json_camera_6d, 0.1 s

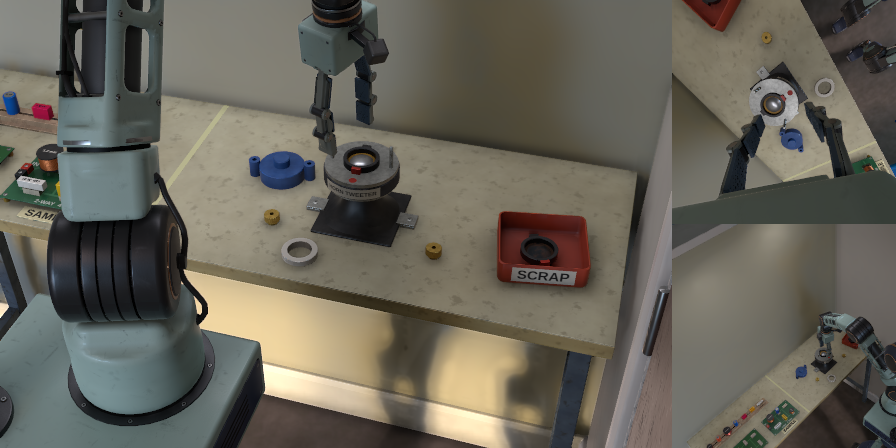R 14 -140 1346, 7 71 70, -63 58 -52, 72. Base. Camera 944, -2 -76 -64
{"arm": {"position": [0.014, -0.140, 1.346], "rotation": [0.775, 0.404, -0.486, -0.628, 0.576, -0.523], "gripper": 0.072}, "base": [0.000, 0.000, 0.000]}

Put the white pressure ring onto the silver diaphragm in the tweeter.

{"arm": {"position": [-0.013, -0.122, 1.324], "rotation": [0.955, 0.133, -0.264, -0.274, 0.734, -0.622], "gripper": 0.072}, "base": [0.000, 0.000, 0.000]}
